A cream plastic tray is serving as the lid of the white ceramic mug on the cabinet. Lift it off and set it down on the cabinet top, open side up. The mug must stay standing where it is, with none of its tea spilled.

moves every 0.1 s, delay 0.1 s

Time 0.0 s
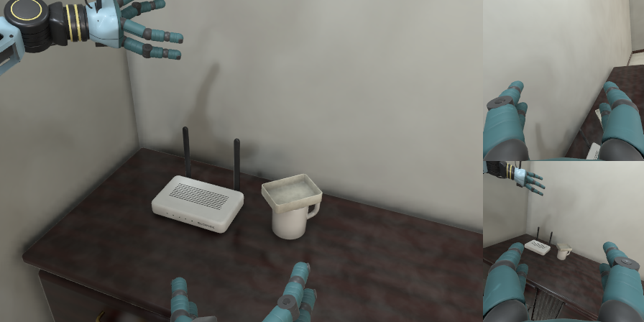C535 R499598331510507599596474492112t519434631i519566631m481566631r481434631e435572233 L466565454594507534528540413112t519566631i519434631m481434631r481566631e374576372

hold
R500502500 L500502500
R500508500e500508500 L500507500e500508500
R500516500e500516500 L500516499e500517500
R500524500e500524500 L500524499e500524499
R500530499e500527502 L500530499e501526498
R500530499e499527502 L500530500e501526499
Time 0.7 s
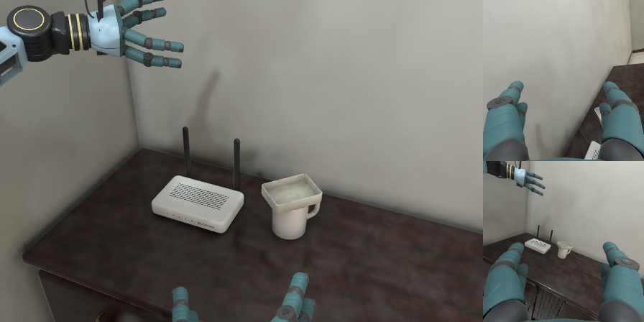C535 R499603331510507599596474492112t519434631i519566631m481566631r481434631e435576233 L466570454594507534528540413112t519566631i519434631m481434631r481566631e374581372

R500527500e500526501 L500527500e500525500
R499525500e500525500 L499525500e500525500
R499525500e500525500 L499525500e500525500
R499525500e500525500 L499525500e500525500
R500523500e500525499 L500524500e500525501
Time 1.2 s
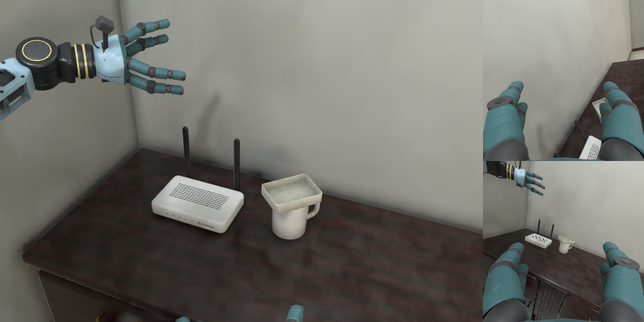C535 R499617331510507599596474492112t519434631i519566631m481566631r481434631e435590233 L466584454594507534528540413112t519566631i519434631m481434631r481566631e374594371

R500522500e500524499 L500523500e499525501
R500519499e500523497 L500519500e499524502
R500513499e500517497 L500512499e499518502
hold
R500501500
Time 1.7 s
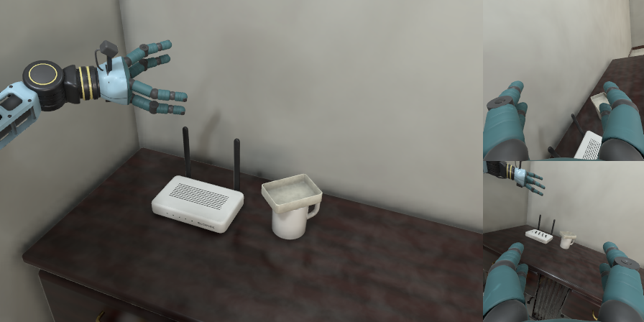C535 R499626331510507599596474492112t519434631i519566631m481566631r481434631e435599232 L466593454594507534528540413112t519566631i519434631m481434631r481566631e374604372

hold
hold
L501501500
L509508498497499502500
L518517496494498504500
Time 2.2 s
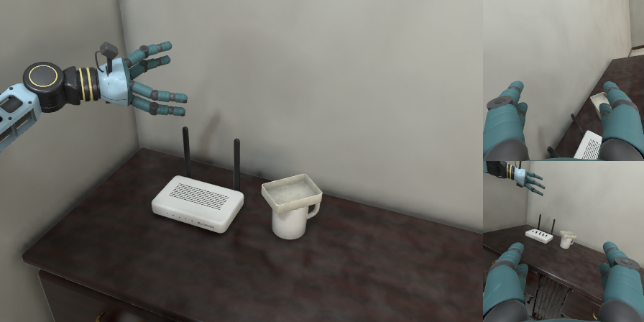C535 R499626331510507599596474492112t519434631i519566631m481566631r481434631e435599233 L466593454594507534528540413112t519566631i519434631m481434631r481566631e374603372

L527527493490497507500
L533533492488496509500
L537537490487495510500e534512495
L539538489486495510500
L540538489485495510500
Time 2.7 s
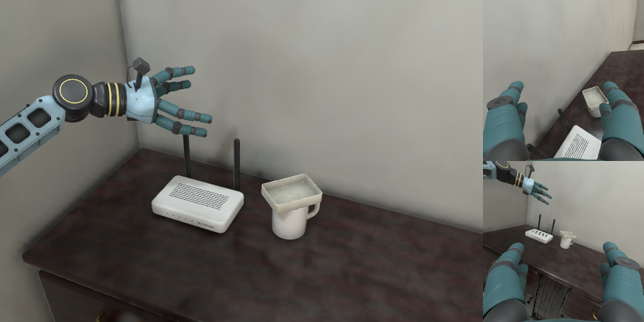C535 R499626331510507599596474492112t519434631i519566631m481566631r481434631e435599233 L478605451591521536529530409112t519566631i519434631m481434631r481566631e381607372

L541539489485495511500
L540539489486495511500
L540539490486496511500e543503499
L540538491486496511500e538502506
L540538492486495510500e538500510
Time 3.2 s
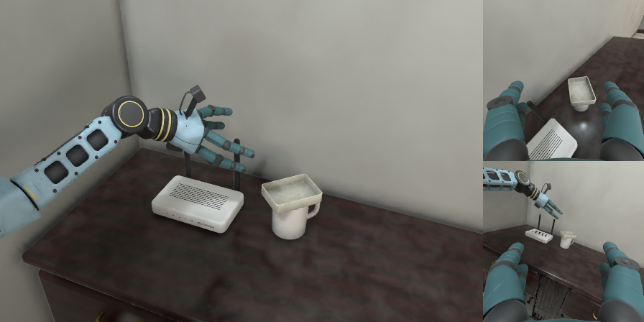C535 R499626331510507599596474492112t519434631i519566631m481566631r481434631e435599233 L498625446582545535533513406112t519566631i519434631m481434631r481566631e405610370

L538536494487495510500e533499514
L534532496488496508500e530498516
L527526499492498506500
L520520500495499504500
L512512500
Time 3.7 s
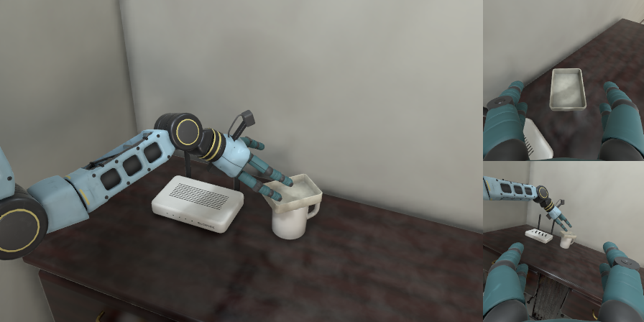C535 R499626331510507599596474492112t519434631i519566631m481566631r481434631e435599233 L513640444574560530537501407112t519566631i519434631m481434631r481566631e417610375

hold
hold
hold
hold
hold
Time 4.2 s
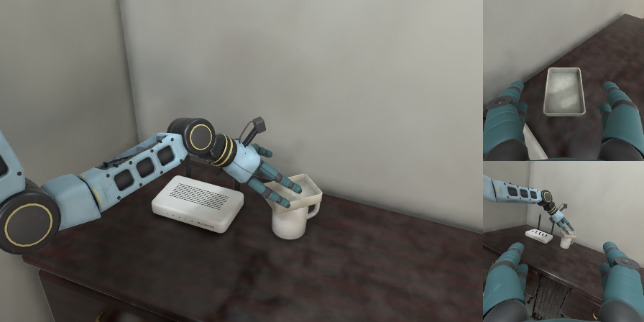C535 R499626331510507599596474492112t519434631i519566631m481566631r481434631e435599233 L516643443573562529538500407112t519566631i519434631m481434631r481566631e420609376

hold
L498499501
hold
hold
hold
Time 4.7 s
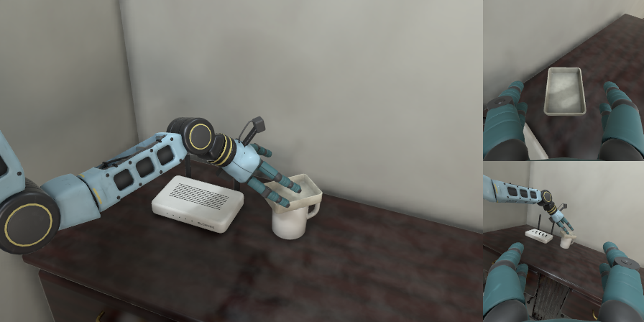C535 R499626331510507599596474492112t519434631i519566631m481566631r481434631e435599233 L516643444573562530538500407112t519566631i519434631m481434631r481566631e420609376

hold
L508505502t500495500i500505500m500505500r500495500
L516512505500499499500
L523517508t500495500i500505500m500505500r500495500
L523518509t500496501i500507502m500507502r500493502
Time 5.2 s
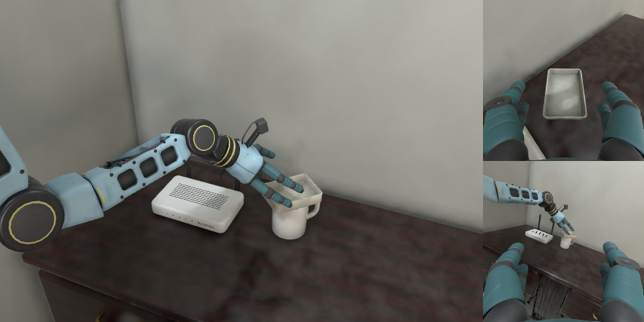C535 R499626331510507599596474492112t519434631i519566631m481566631r481434631e435599233 L520645445573562530538500408107t519562631i519438631m481438631r481562631e424609378

L519515508t500488502i500519503m500519503r500481503
L514511506t500500499i500500499m500500499r500500499
L508506503t500503499i500496498m500496498
Lr500509498
Li500495499m500495499
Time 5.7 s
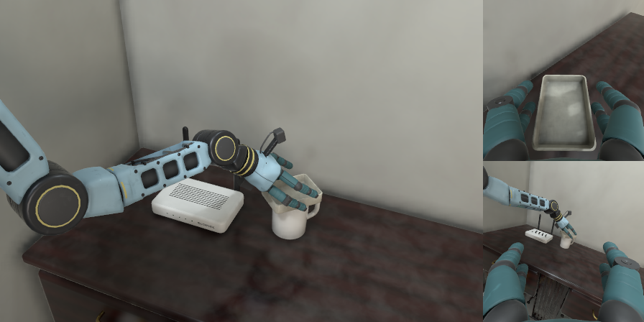C535 R499626331510507599596474492112t519434631i519566631m481566631r481434631e435599233 L527651448573562530538500408099t519559631i519443632m481443632r481557632e429607383

hold
hold
L500500500t500494500i500506500m500506500r500494500
Lt500488500i500512500m500512500r500489500
L500500500t500489500i500512500m500512500r500489500
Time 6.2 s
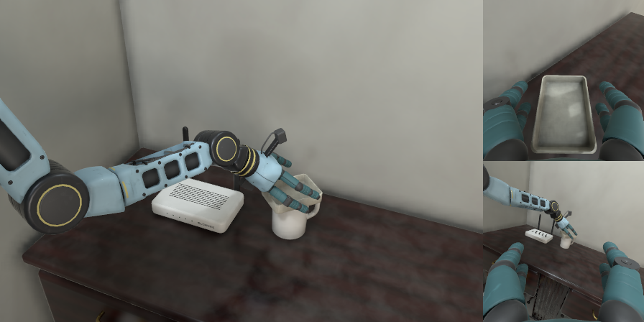C535 R499626331510507599596474492112t519434631i519566631m481566631r481434631e435599233 L527651448573562530538500408098t519557631i519443631m481443631r481557631e429607383

Lt500489500i500511500m500511500r500489500
Lt500498500i500504500m500504500r500497500
Lt500494500i500509500m500509500r500491500
Lt500492500i500514500m500514500r500486500
Lt500491500m500514500r500486500
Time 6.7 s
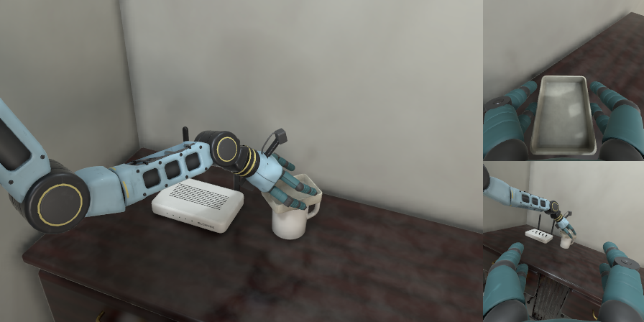C535 R499626331510507599596474492112t519434631i519566631m481566631r481434631e435599233 L528651448573562530538500408075t519546631i519454631m481453631r481547631e429607383

hold
Lt500504500i500493500m500502500r500497500
Lr500496500
Lm500503500
Lm500504500r500495500
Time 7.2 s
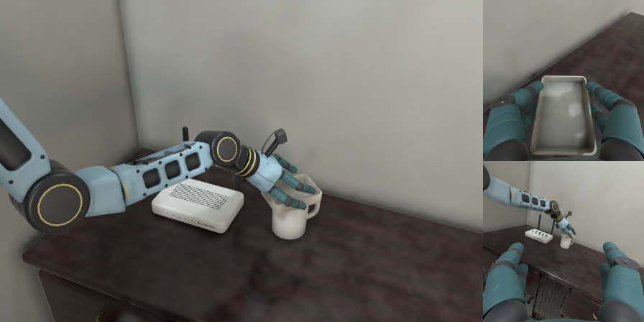C535 R499626331510507599596474492112t519434631i519566631m481566631r481434631e435599233 L528651448573562530538500408067t519542631i519459631m481454631r481547631e429607383

Lm500505500r500494500
Lm500506500
Lr500494500
L500498500m500507500r500493500
L500491499r500493499
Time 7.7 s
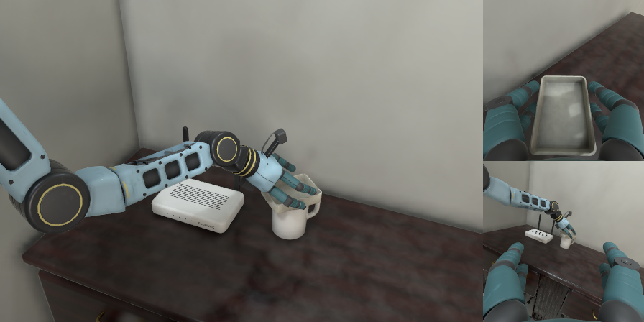C535 R499626331510507599596474492112t519434631i519566631m481566631r481434631e435599233 L528651448573562530538500408070t519543631i519457631m481454631r481546631e429607383

L500484497m500508500r500492499
L502480486500502500500
L505481473500505500500m500509500r500491500
L509487460500508500500
L511493451500510500500m500510501e491503486
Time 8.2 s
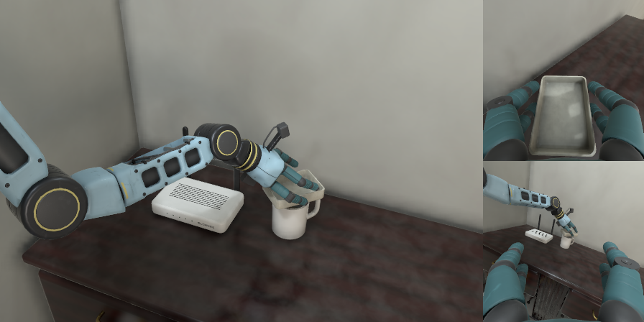C535 R499626331510507599596474492112t519434631i519566631m481566631r481434631e435599233 L529645442574562528535500406070t519543631i519457631m481454631r481546630e428607378

L512501446500511500500m500510500r500490501e487504490
L511508444500511500500m500511500e488503491
L510520449499511500500r500489501e492502493
L509531455499512500500m500512500
L507542468500512499500r500488500
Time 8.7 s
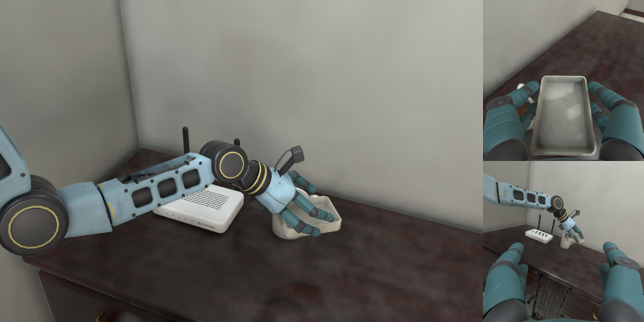C535 R499626331510507599596474492112t519434631i519566631m481566631r481434631e435599233 L534647420577562517521500402070t519543631i519457631m481454631r481546631e425608374

L504548479500510499500m500512500
L500547491500507500500m500513500r500487500
L499541497
L498532501r500486500
L498523501m500514500
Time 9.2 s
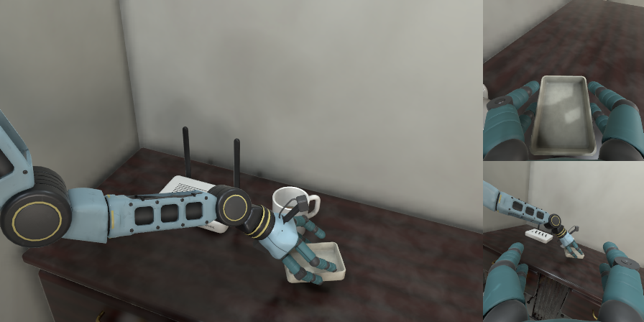C535 R499626331510507599596474492112t519434631i519566631m481566631r481434631e435599233 L536668410578562506508500400070t519543631i519457631m481454631r481546631e426608381

L498513501
Lm500515500r500485500
L499501501
Lr500484500
Lm500516500
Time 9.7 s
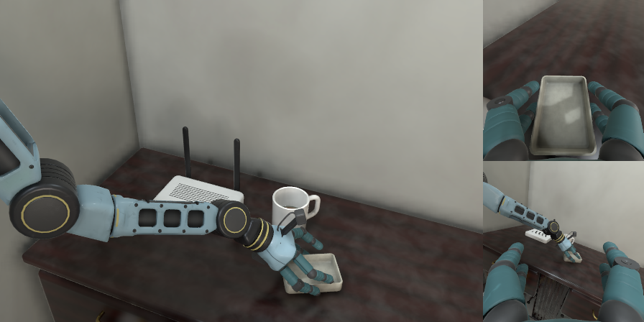C535 R499626331510507599596474492112t519434631i519566631m481566631r481434631e435599233 L535673410578562506508500400070t519543631i519457631m481455631r481546631e427607382

hold
Lr500483500
L500499499m500517499r500483499
hold
Lm500518499r500482499
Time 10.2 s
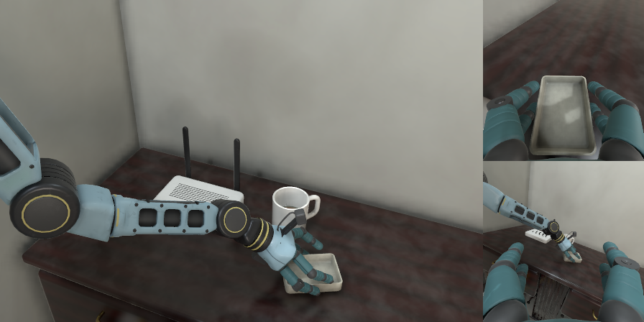C535 R499626331510507599596474492112t519434631i519566631m481566631r481434631e435599233 L536673410578562506508500400070t519543631i519457631m481454631r481545631e427607382

hold
hold
L499500500m500519499r500481499
L499503500
L499505500
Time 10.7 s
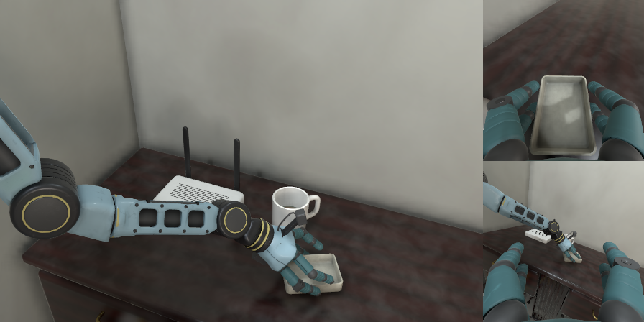C535 R499626331510507599596474492112t519434631i519566631m481566631r481434631e435599233 L536673410578562506508500400070t519543631i519457631m481455631r481545631e427607382

L500506500m500520499r500480499
L500506500
L499499500m500520499
Lm500521498r500479498
hold
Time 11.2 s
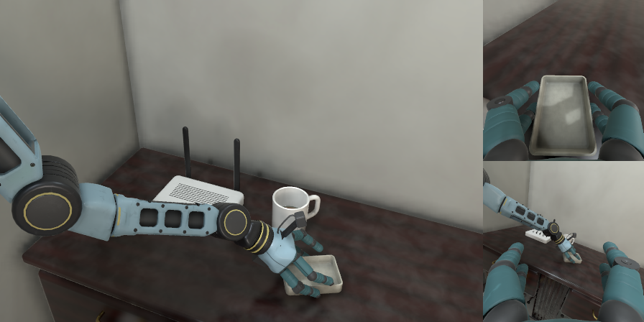C535 R499626331510507599596474492112t519434631i519566631m481566631r481434631e435599233 L536674410578562506508500400070t519543631i519457631m481455631r481545631e428607383

hold
Lm500521498r500478498
Lm500522498
Lt500511500i500489500m500512501r500488501
L500500500t500522500i500478500m500497505r500502505
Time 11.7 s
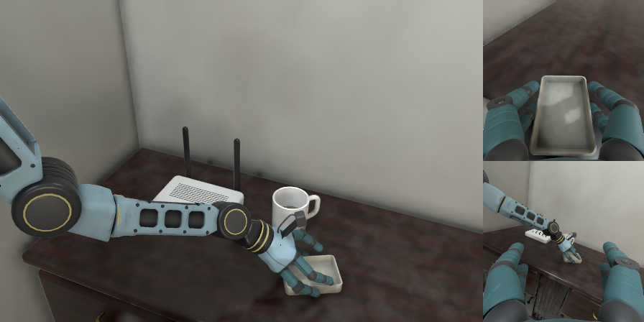C535 R499626331510507599596474492112t519434631i519566631m481566631r481434631e435599233 L536674410578562506508500400070t519543631i519457631m481455631r481545631e428607383

Lt500519500i500479500m500493505r500507505
Lt500513499i500486499m500490503r500510503
Lm500487499r500513499
Lm500487496r500513496
L497495499m500490496r500510496
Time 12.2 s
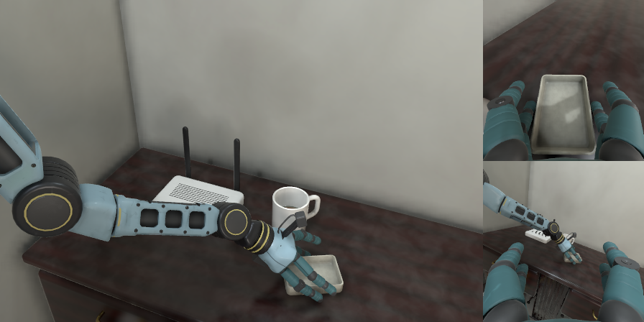C535 R499626331510507599596474492112t519434631i519566631m481566631r481434631e435599233 L536674410578562506508500400112t519566631i519435631m481445635r481555635e428607383

L493487499m500493497r500507497
L487477499
L481467499
L475460498
L471456498
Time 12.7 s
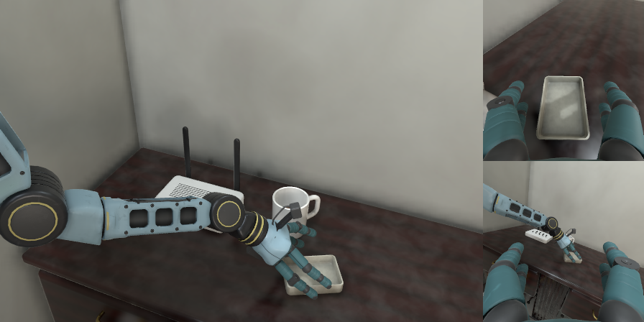C535 R499626331510507599596474492112t519434631i519566631m481566631r481434631e435599233 L531666410578562506508500400112t519567631i519435631m481434631r481566631e419610377

L470457498
L473463498
L480472498
L488484499
hold
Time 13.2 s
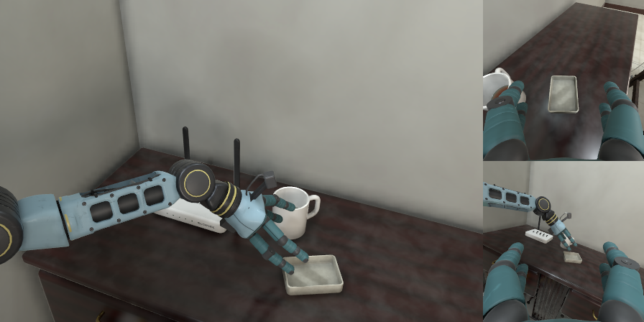C535 R499626331510507599596474492112t519434631i519566631m481566631r481434631e435599233 L520649409578562506508500400112t519567631i519435631m481434631r481566631e408611371

hold
hold
hold
hold
hold
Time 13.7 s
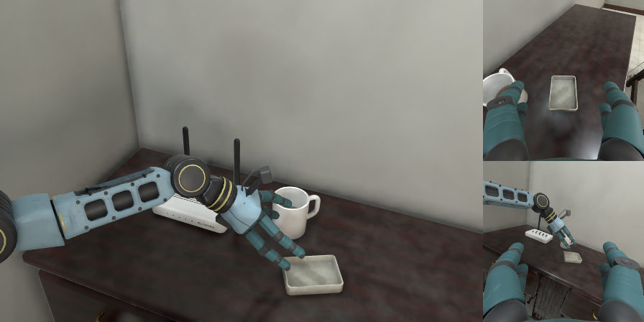C535 R499626331510507599596474492112t519434631i519566631m481566631r481434631e435599233 L519649409578562506508500400112t519567631i519435631m481434631r481566631e408611371

hold
hold
hold
hold
hold
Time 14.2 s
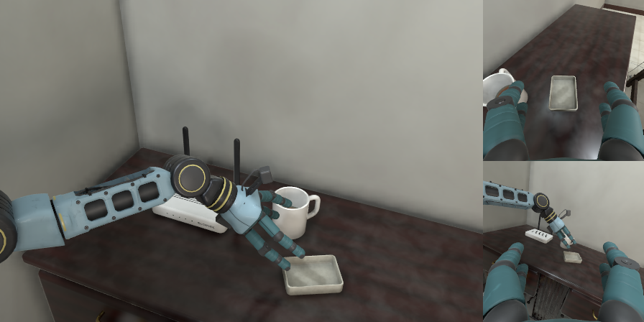C535 R499626331510507599596474492112t519434631i519566631m481566631r481434631e435599233 L519649409578562506508500400112t519567631i519435631m481434631r481566631e408611371

hold
hold
hold
hold
hold
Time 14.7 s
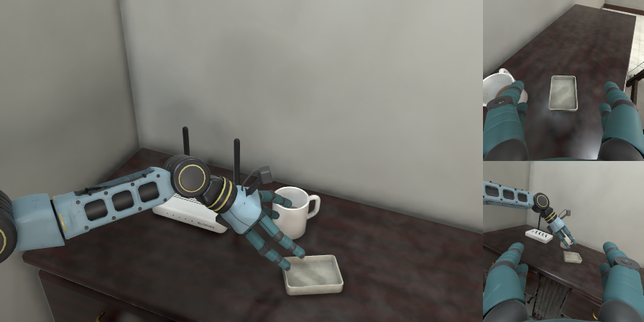C535 R499626331510507599596474492112t519434631i519566631m481566631r481434631e435599233 L519649409578562506508500400112t519567631i519435631m481434631r481566631e408611371

done
